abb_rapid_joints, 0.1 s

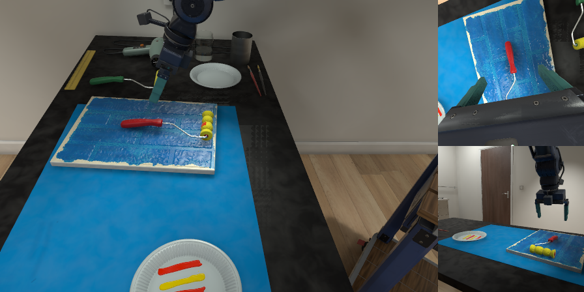R joints -22 48 16 82 -15 30 2, 925 418 160, 30 25 -92, 65 -76 0, 110. Camera 392 831 541, 47 -59 -66, -75 -66 6
MoveAbsJ [-21.8,47.6,15.6,81.5,-15.2,29.9,1.7], vmax, fine, tool0;
g_MoveTo 110.0;

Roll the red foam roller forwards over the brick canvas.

Stop;
